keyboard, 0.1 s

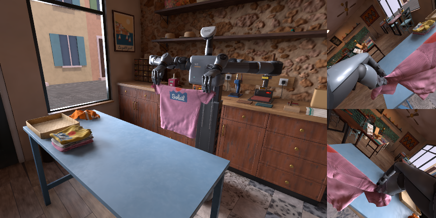R -36 184 1242, -11 98 -15, -53 -18 -83, 0, tips 16 39 125, 24 52 126, 6 51 126, -13 48 121. L 261 188 1010, -12 98 -13, 69 18 71, 0, tips 16 -35 125, 24 -51 125, 6 -51 125, -13 -48 121. Base. Camera 562, 1 30 95, 100 -2 0

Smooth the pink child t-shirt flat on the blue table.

R> f11 L> f11
